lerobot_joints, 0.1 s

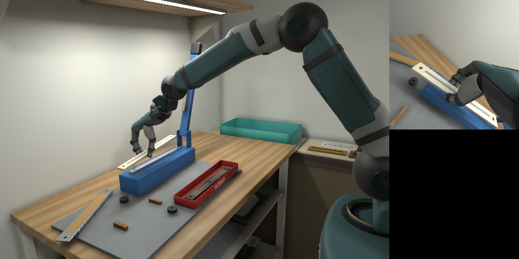R joints -2 25 93 25 2, 685 33 142, 1 2 -100, 100 0 1, 24, tips 15 28 125, 24 66 126, 7 67 125. Torso joints 486. Base. Camera 100 649 435, 52 -81 -26, -85 -53 -4
{"j1.pos": -1.5, "j2.pos": 25.2, "j3.pos": 92.6, "j4.pos": 24.7, "j5.pos": 2.0, "grip.pos": 25, "thumb_x.pos": 15.3, "thumb_y.pos": 27.8, "thumb_z.pos": 124.5, "index_x.pos": 23.7, "index_y.pos": 66.2, "index_z.pos": 125.7, "middle_x.pos": 6.7, "middle_y.pos": 66.9, "middle_z.pos": 125.3, "t1.pos": 486.2, "forward.pos": 0.0, "left.pos": 0.0, "turn_left.pos": 0.0}

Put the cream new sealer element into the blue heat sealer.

{"j1.pos": 2.4, "j2.pos": 28.7, "j3.pos": 85.7, "j4.pos": 28.6, "j5.pos": -3.5, "grip.pos": 9, "thumb_x.pos": 16.3, "thumb_y.pos": 38.3, "thumb_z.pos": 122.0, "index_x.pos": 23.0, "index_y.pos": 60.4, "index_z.pos": 124.4, "middle_x.pos": 6.5, "middle_y.pos": 63.2, "middle_z.pos": 124.2, "t1.pos": 486.3, "forward.pos": 0.1, "left.pos": 0.0, "turn_left.pos": 0.0}
